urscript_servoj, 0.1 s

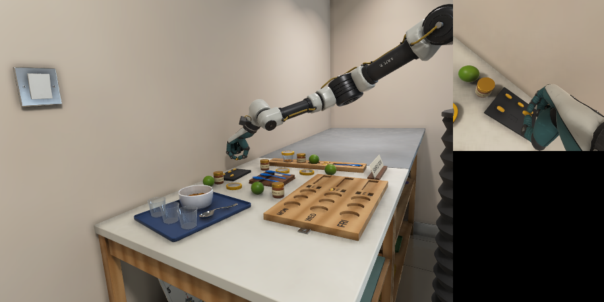R joints -2 64 64 35 -52 59, 331 -767 63, 0 0 -100, 39 -92 0, 0, tips 18 35 106, 19 55 108, 7 43 68, -10 40 61, -21 40 55. Torso joints 392. Base. Camera 971 153 316, -53 -83 -18, -83 55 -7
servoj([-0.0436, 1.1088, 1.1201, 0.6087, -0.9000, 1.0232])
rq_move(255)
set_thumb([0.018, 0.035, 0.106])
set_index([0.019, 0.055, 0.108])
set_middle([0.007, 0.043, 0.068])
set_ring([-0.010, 0.040, 0.061])
set_little([-0.021, 0.040, 0.055])
set_torso([0.392])
set_base([0.000, 0.000, 0.0000])

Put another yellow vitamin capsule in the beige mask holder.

servoj([-0.1159, 1.1867, 1.1861, 0.6776, -0.9133, 1.0767])
set_thumb([0.017, 0.038, 0.104])
set_index([0.019, 0.052, 0.106])
set_middle([0.007, 0.043, 0.066])
set_ring([-0.010, 0.041, 0.058])
set_little([-0.021, 0.040, 0.053])
set_base([0.000, 0.000, 0.0004])
